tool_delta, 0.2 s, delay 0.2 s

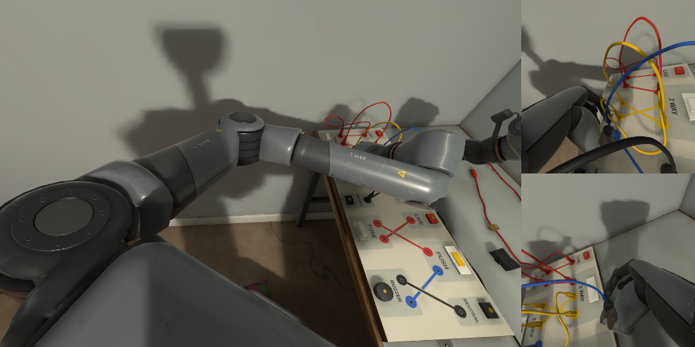R 462 451 397, -78 63 3, 39 44 81, 0, tips 17 34 108, 25 55 109, 6 45 63, -14 43 56. L 283 446 361, 18 97 14, 62 0 -79, 0, tips 17 -36 108, 25 -55 109, 6 -43 75, -13 -40 66. Base. Head 28 52. Camera 1331, -2 79 61, 100 2 0

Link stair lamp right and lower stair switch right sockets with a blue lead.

R500500500t502505498i500495497m500500500r500500500 L499500504t500494499i499508498m500500500r500500500 B500500500
